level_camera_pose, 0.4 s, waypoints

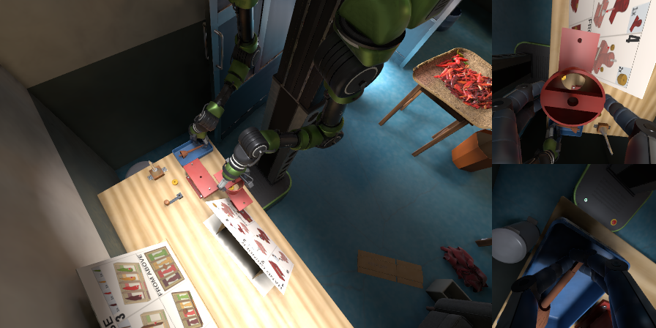R -155 1140 634, 6 100 -7, 96 -8 -25, 0, tips 0 -10 144, 12 2 144, -12 13 147. L 18 860 321, 0 100 0, -77 0 -64, 73, tips 0 45 145, 12 -45 147, -12 -45 147. Base. Camera 1963, 7 91 42, 100 -8 0
R461785408506600493596492475000t500500500i500500500m500500500 L504715330500600500423500436073t500500500i500500500m500500500 B500500500

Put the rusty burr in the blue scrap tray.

R461785408506600493596492475021t500492501i500517502m500506499 L505715330500600499423500436059t500474496i500521498m500521498
